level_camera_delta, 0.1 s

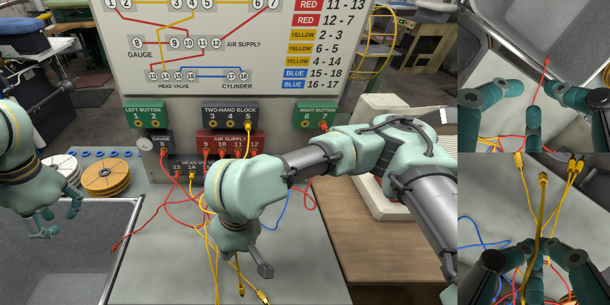R 11 474 238, -1 99 14, -100 -1 -3, 0, tips 0 -4 148, 6 5 149, -6 5 148. L -356 407 263, -13 99 5, -93 -14 34, 26, tips 0 21 146, 18 -10 146, -18 -11 146. Base. Head 0 40. Camera 1535, 0 65 76, 100 0 0

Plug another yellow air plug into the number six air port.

R500500500500500500523t500520488i475484482m522485483 L500500500t500500500i500500500m500500500 B500500500
